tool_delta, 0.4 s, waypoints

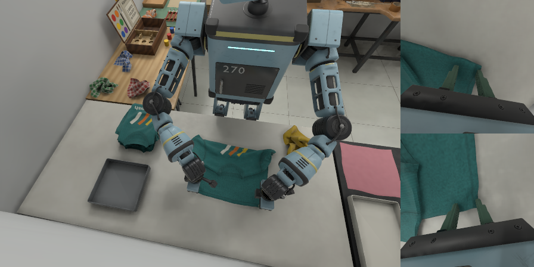R -51 914 267, -1 100 0, -20 0 -98, 38. L 242 915 195, -1 100 -1, -18 -1 -98, 40. Base. Camera 1741, -3 86 52, 100 3 0

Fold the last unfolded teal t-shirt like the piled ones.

R500500510500500500500 L500500509500500500500 B500500500
